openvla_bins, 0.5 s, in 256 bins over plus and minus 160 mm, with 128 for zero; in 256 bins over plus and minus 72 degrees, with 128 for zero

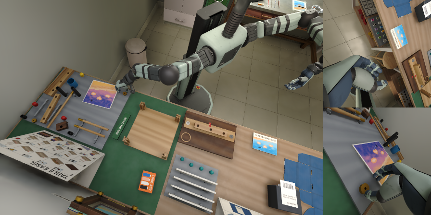R -260 -112 1040, -3 42 91, -100 -9 0, 36, tips 13 15 104, 20 63 105, 5 64 105, -8 34 56. L 726 -124 874, -93 34 11, -31 -60 -74, 20, tips 12 -23 105, 18 -55 105, 3 -55 105, -10 -56 102. Base. Camera 962, 3 -42 -91

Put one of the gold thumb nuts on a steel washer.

129 136 150 128 128 128 114 128 128 128 128 128 128 128 128 128 128 128 128 128 128 128 128 128 128 61 128 128 128 128 128 128 128 128 128 128 128 128 128 128 128
